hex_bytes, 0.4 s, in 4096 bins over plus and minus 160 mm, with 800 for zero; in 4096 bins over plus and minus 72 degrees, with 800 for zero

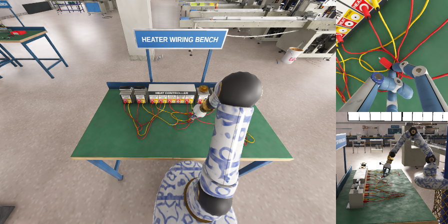R 186 643 536, -24 89 39, 47 46 -75, 16, tips 0 28 102, 9 5 144, -9 5 144. Base. Head 0 49. Camera 712, 0 75 66, 100 0 0

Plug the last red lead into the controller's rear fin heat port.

68044DA357FA929A28FE7800800800800800800800800800800800800800800
